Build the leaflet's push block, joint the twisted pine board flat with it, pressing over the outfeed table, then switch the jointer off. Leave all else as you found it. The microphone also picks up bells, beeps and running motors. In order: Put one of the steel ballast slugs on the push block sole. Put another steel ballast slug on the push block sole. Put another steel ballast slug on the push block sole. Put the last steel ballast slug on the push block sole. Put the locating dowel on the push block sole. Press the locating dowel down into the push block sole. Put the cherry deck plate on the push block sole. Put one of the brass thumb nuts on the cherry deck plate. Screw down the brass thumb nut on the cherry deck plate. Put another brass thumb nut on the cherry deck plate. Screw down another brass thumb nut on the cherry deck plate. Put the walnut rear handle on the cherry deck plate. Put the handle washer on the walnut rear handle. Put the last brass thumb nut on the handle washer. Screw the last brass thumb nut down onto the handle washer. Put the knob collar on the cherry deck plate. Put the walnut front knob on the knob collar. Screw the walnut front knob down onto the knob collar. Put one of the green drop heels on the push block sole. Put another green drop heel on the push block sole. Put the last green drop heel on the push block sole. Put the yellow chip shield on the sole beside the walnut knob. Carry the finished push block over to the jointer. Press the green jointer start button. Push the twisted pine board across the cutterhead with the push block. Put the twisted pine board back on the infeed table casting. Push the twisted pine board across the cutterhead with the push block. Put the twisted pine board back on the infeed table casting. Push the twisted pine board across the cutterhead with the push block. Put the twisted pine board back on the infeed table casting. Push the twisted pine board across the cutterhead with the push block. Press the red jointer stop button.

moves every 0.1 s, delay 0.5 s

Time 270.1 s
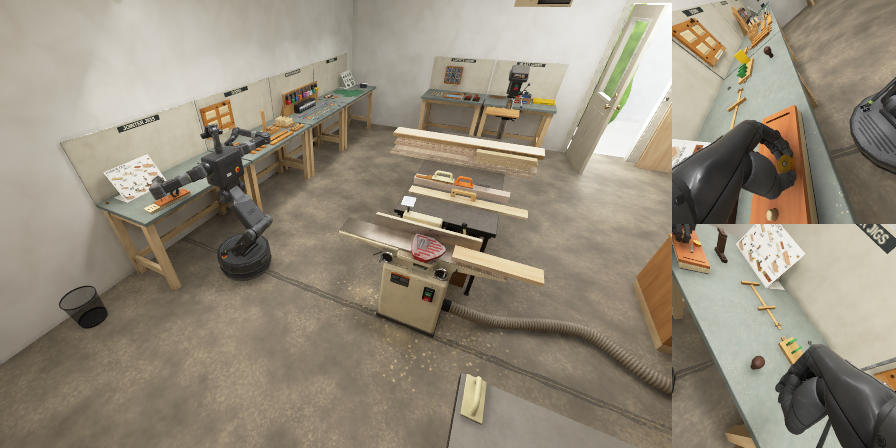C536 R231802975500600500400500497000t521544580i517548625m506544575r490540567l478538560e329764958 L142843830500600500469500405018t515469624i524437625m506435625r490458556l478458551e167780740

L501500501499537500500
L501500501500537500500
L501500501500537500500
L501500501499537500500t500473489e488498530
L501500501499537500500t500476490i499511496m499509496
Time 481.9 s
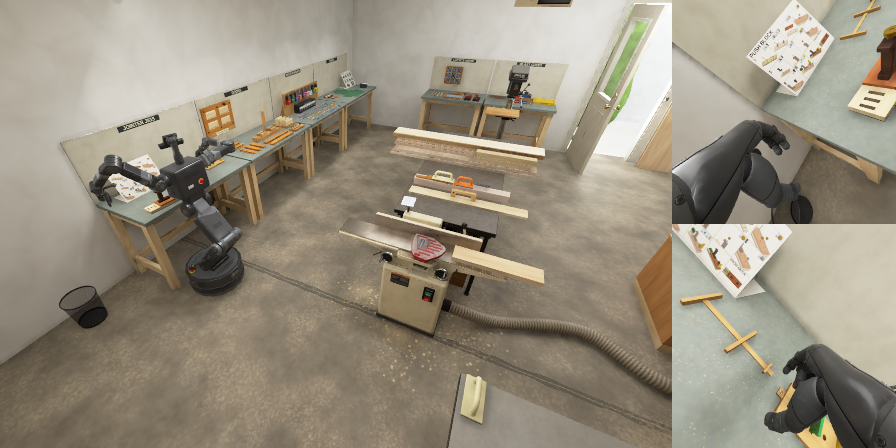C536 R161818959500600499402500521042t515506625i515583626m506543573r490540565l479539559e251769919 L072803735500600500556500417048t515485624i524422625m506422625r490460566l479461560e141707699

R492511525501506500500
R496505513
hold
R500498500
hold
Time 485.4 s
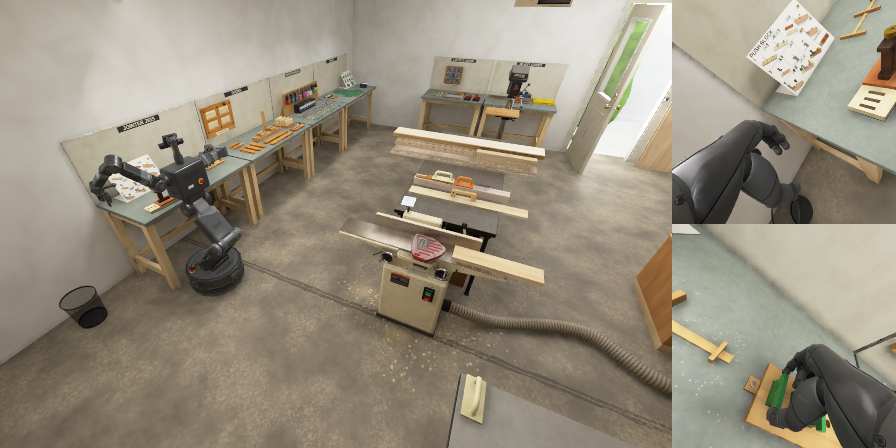C536 R154844988500600500414500550035t515512625i515580625m506543575r490540566l478539560e231783924 L072803735500600500556500417048t515485624i524422625m506422625r490460566l479461560e141707699

Rm500500497r500500497l500500498
hold
Rm500500497r500501498l500501498
hold
hold
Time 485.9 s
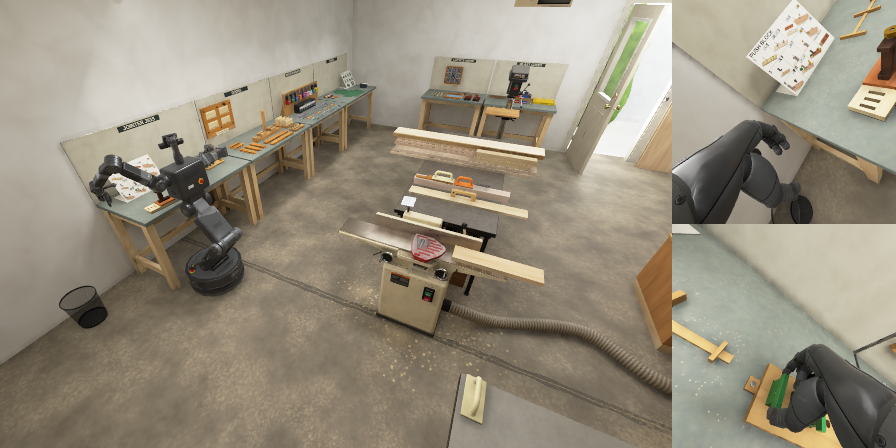C536 R154844988500600500414500550033t515513624i515578625m506544570r490540563l479539556e231783924 L072803735500600500556500417048t515485624i524422625m506422625r490460566l479461560e141707699

hold
R499496500
R499490500e500494501
R499482497500499500500
R499475493500497500500
R497472484500493499500
R494470474500489500500
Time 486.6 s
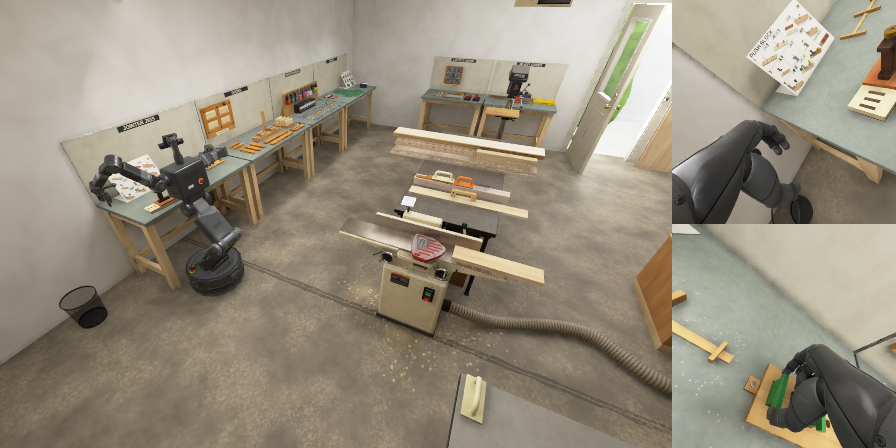C536 R154844988500600500414500550033t515513625i515578625m506544566r490541559l478540553e231783924 L072803735500600500556500417048t515485624i524422625m506422625r490460566l479461560e141707699

R492471465500486500500
R492470462500484500500
R491469461500483500500
R491469460500483500500
R491471461500483500500
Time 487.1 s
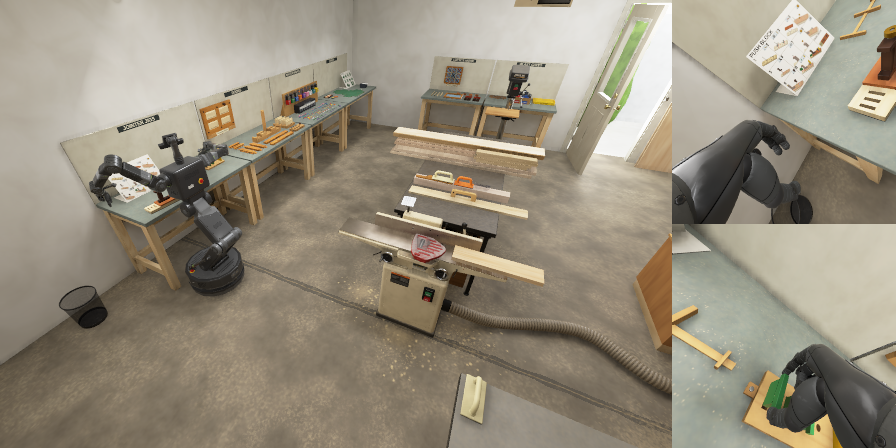C536 R154835985500600500411500547033t515513625i515578625m506544566r490541559l478540553e233779924 L071803735500600499556500417048t515485624i524422625m506422625r490460566l479461560e141707699

R490470461499483500500
R490471462499483499500
R491470462499484500500
R491471462500484500500
R491471462500483500500
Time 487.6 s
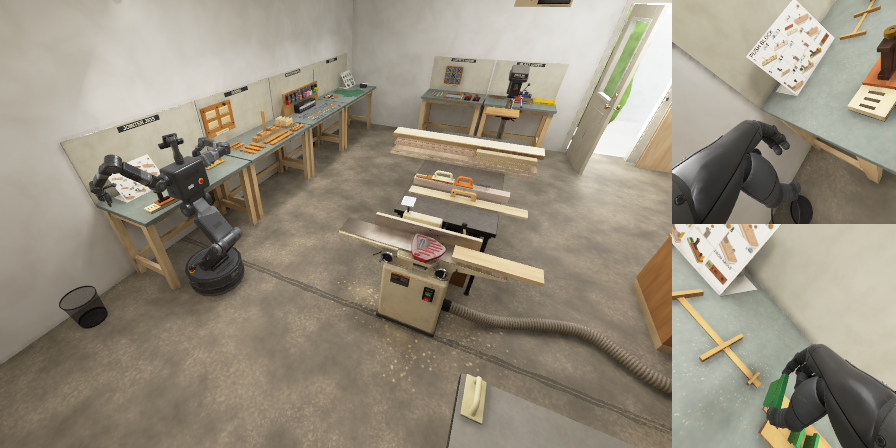C536 R149819965500600501402500518033t515513625i515578625m506544566r490541559l478540553e239775923 L072803735500600500556500417048t515485624i524422625m506422625r490460566l479461560e141707699

R491471461499483500500
R491470461499483500500e488495503
R490475459499483500500
R490482457500482499500
R489491455500481499500
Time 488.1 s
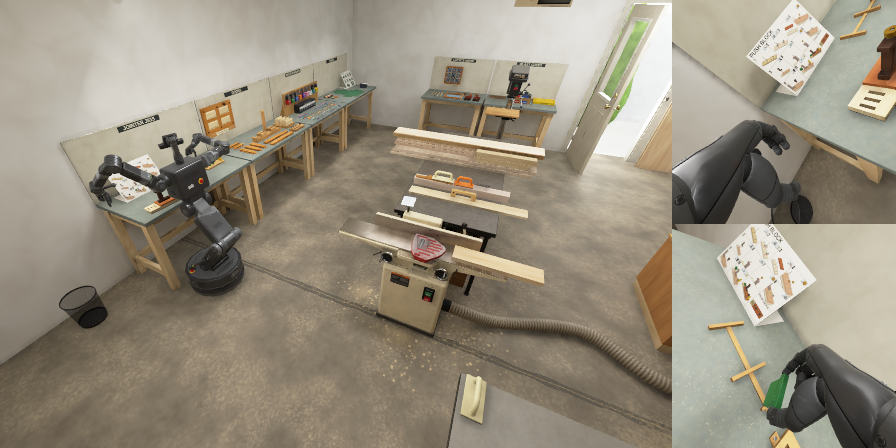C536 R144805946500600501401500489033t515513625i515578625m506544566r490541559l478540553e239773923 L072803735500600500556500417048t515485624i524422625m506422625r490460566l479461560e141707699

R489496453500480500500
R489499452499480500500
R490500452499480500500
R489500453499481500500
R489499453500481500500
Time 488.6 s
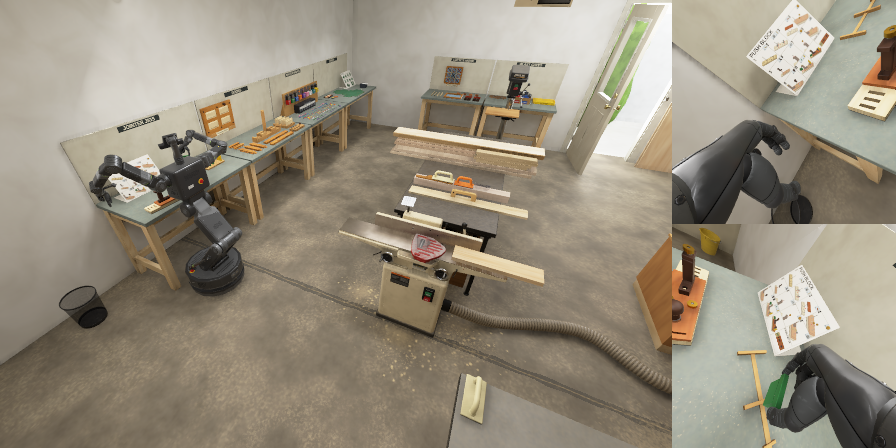C536 R140793925500600501408500460033t515513625i515578625m506544566r490541559l478540553e232772925 L072803735500600500556500417048t515485624i524422625m506422625r490460566l479461560e141707699

R489499453500480500500e469501499
R489499452500480500500
R489500452499480500500
R490500451499480500500
R490500452500480500500
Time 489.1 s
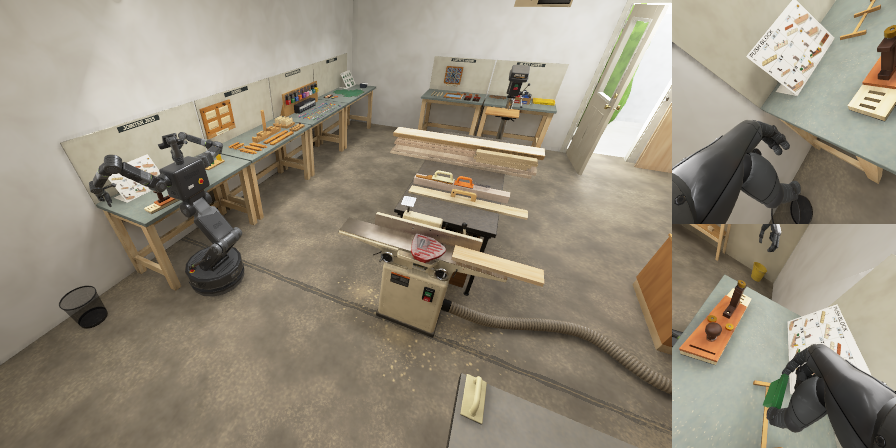C536 R134793901500600500427500431033t515513625i515578625m506544566r490541559l478540553e221774926 L071803735500600500556500417048t515485624i524422625m506422625r490460566l479461560e141707699

R490499453500480500500
R489499453500480500500e457499486
R489499453499481500500e457498483
R490499453499481500500e458499481
R491500453499481500500t499506499i501494499m500501500r499501499e457500477
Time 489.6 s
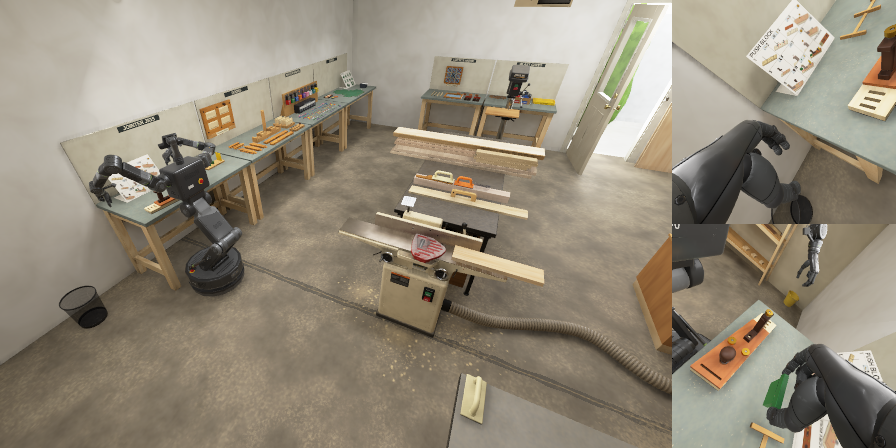C536 R128793877500600500456500410033t515513625i515578625m506544566r490541559l478540553e203775925 L071803735500600500556500417048t515485624i524422625m506422625r490460566l479461560e141707699

R490499454500480501500e456499473
R490499453500480501500e456498469
R490499453500480500500e458497466
R491499452499480500500e460496463
R491499452499480500500
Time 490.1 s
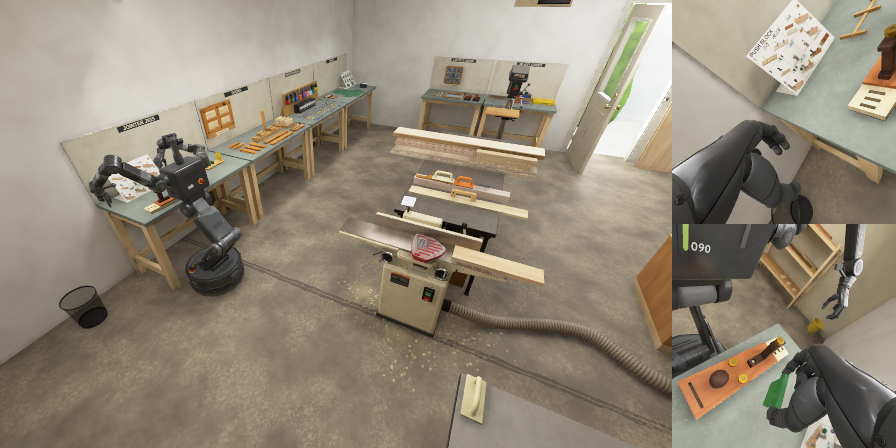C536 R122793853500600500489500401033t515513625i515578625m506544566r490541559l478540553e182775917 L071803735500600500556500417048t515485624i524422625m506422625r490460566l479461560e141707699

R491499453500481501500
R491499454500481501500
R491500454500481501500
R491500454500481500500e473488449
R491499454500480500500t501507500e477478448
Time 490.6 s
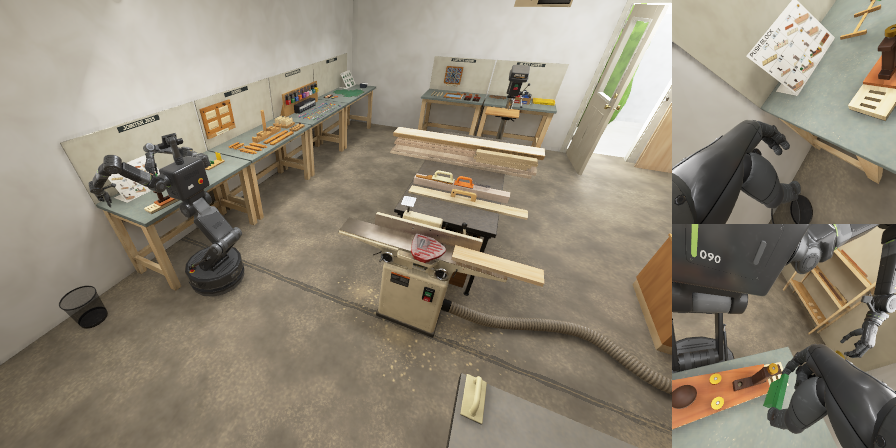C536 R116793829500600500524500403033t514513624i515578625m506544566r490542558l478541553e160774902 L071803735500600500556500417048t515485624i524422625m506422625r490460566l479461560e141706699

R492506461500482500500e484475456
R495518472499485501500e490484468
R498532485499488501500e495491482
R500541495499490501500e498501492
R500546501500492500500e499513495
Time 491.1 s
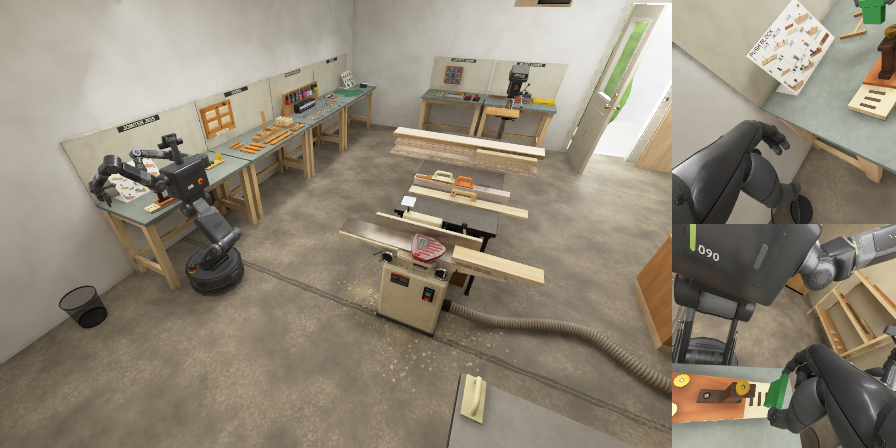C536 R111793805500600500555500417033t514513624i515578625m506544566r490542558l478541553e144771879 L071803735500600500556500417048t515485624i524422625m506422625r490460566l479461560e141706699

R501546502500493500500e498522494
R501546500500493500500e498525491
R501547500500492500500
R501543500500493500500
R501535501500494500500
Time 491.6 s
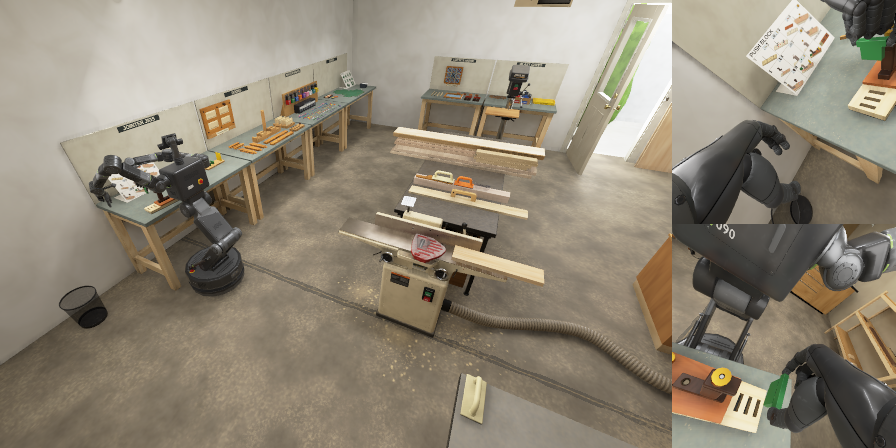C536 R108807794500600500573500432033t514513624i515578625m506544566r490542558l478541553e139765865 L071803735500600500556500417048t515485624i524422625m506422625r490460566l479461560e141707700

R501521501500496501500
R501509501
R501501501
hold
Rt502506500
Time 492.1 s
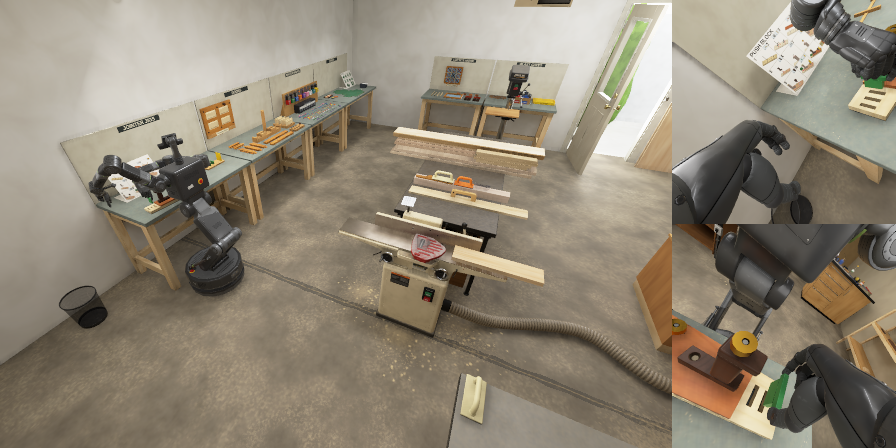C536 R108830794501600500581500442033t514513624i515578625m506544566r490542558l478541553e138777861 L071803735500600500556500417048t515485624i524422625m506422625r490460566l479461560e141706699

hold
hold
R502499501
R502499502
hold
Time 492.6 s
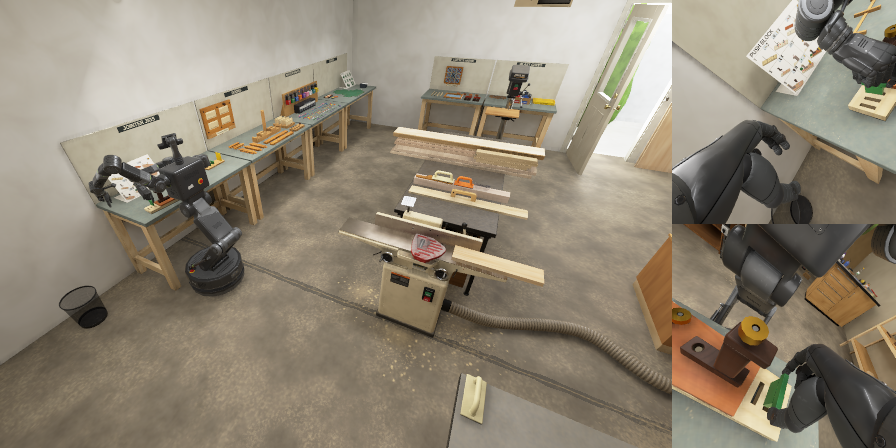C536 R108834795500600500583500444033t514513624i515578625m506544566r490542558l478541553e138780860 L071803735500600500556500417048t515485624i524422625m506422625r490460566l479461560e141706699

hold
hold
R502501502501500498500
R502503503502501497500t499507499
R503505505504501496500
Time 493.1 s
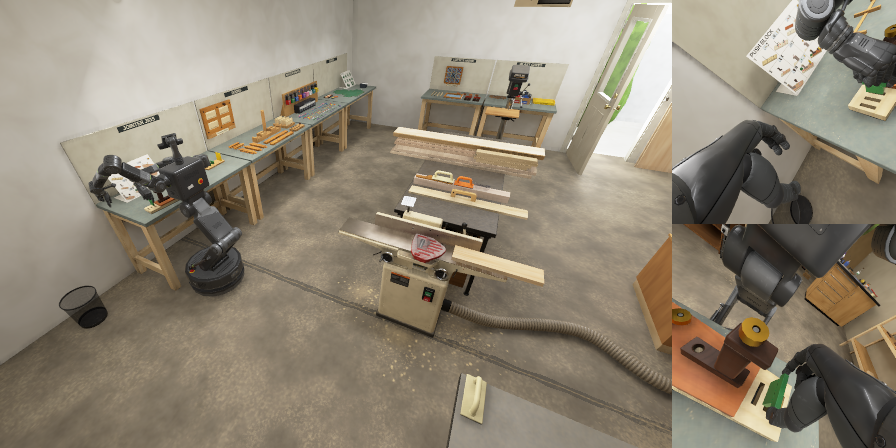C536 R108834795500600500583500444033t516513625i515578625m506544566r490542558l478541553e138780861 L071803735500600500556500417048t515485624i524422625m506422625r490460566l479461560e141706699

R503506506505501495500
R502506506504501496500
R502505503502500498500
R501502502
R501500501
hold
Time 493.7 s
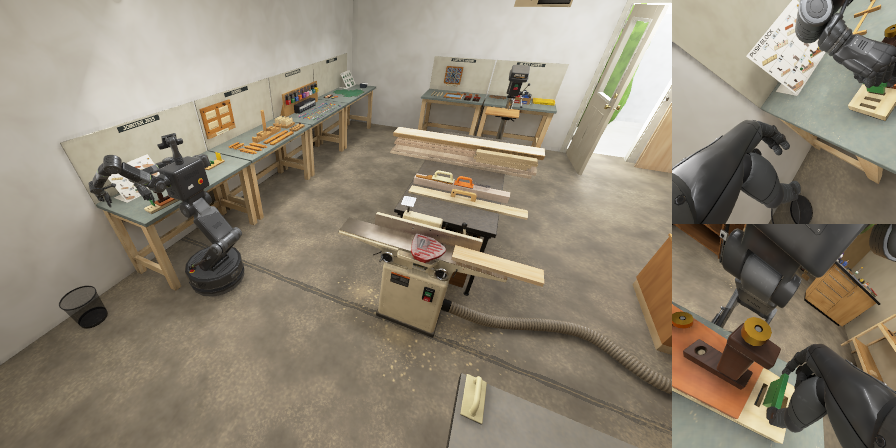C536 R109835796503600503582499443033t515513624i515578625m506544566r490542558l478541553e138781860 L071803735500600500556500417048t515485624i524422625m506422625r490460566l479461560e141706699

hold
R501500501
R501501501
R501502501
R501503500
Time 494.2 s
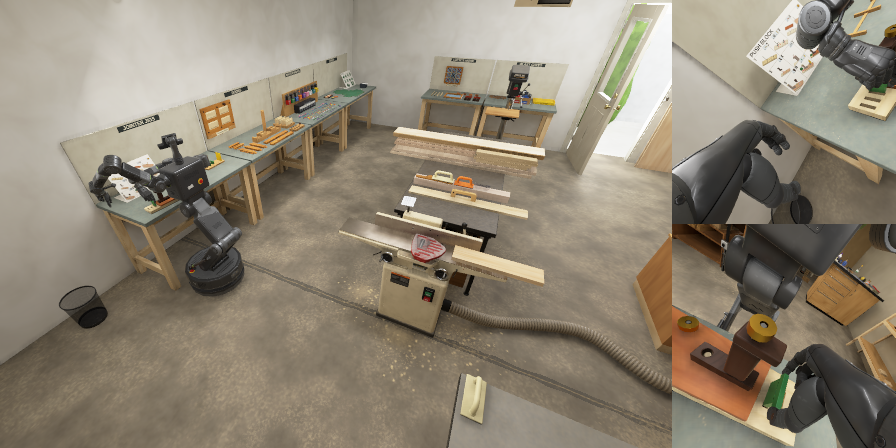C536 R110838797507600507582498443033t515513624i515578625m506544566r490542558l478541553e138782858 L071803735500600500556500417048t515485624i524422625m506422625r490460566l479461560e141706699

R501503500
R501503501
R501505501
R501499501
hold
hold
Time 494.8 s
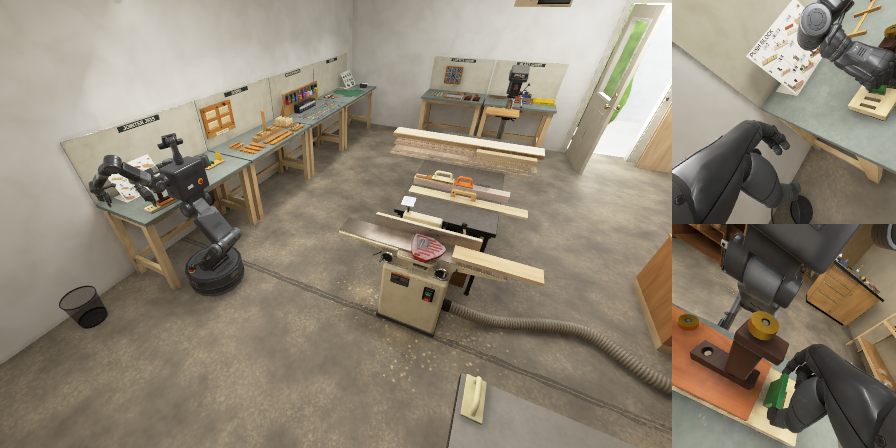C536 R109839797507600507582498443033t515513624i515578625m506544566r490542558l478541553e138783858 L071803735500600500556500417048t515485624i524422625m506422625r490460566l479461560e141706699

hold
hold
R501497500
R500494500
R498490497
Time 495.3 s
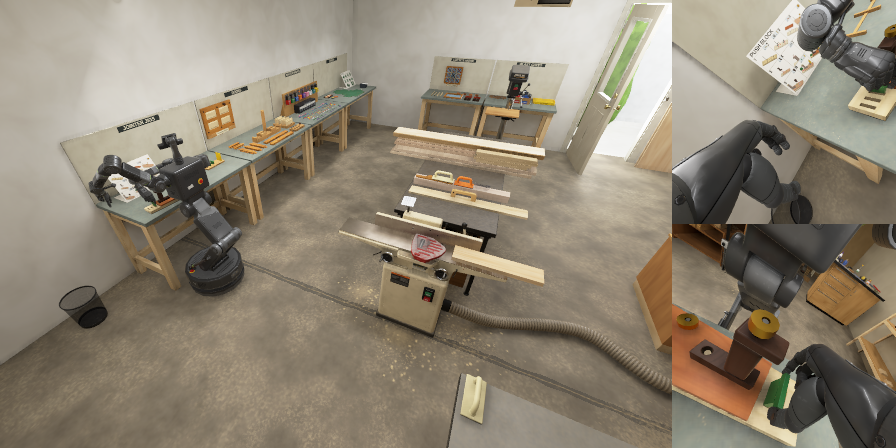C536 R109839797507600507582498443033t514513624i515578625m506544566r490542558l478541553e138783858 L071803735500600500556500417048t515485624i524422625m506422625r490460566l479461560e141706699

R497488495
R496489494
R497492495
R498495497
hold
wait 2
